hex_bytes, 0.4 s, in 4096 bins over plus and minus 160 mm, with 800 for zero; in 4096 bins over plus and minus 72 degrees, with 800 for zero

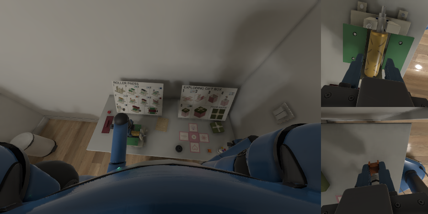R 520 825 148, 0 100 0, 10 0 -100, 20. L -216 762 265, 0 100 4, -9 4 -100, 46. Base. Camera 882, 0 85 53, 100 0 0

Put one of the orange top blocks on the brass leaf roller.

7FC8086DE800800800FFB7FD7E86DE8457FA80081B800800800
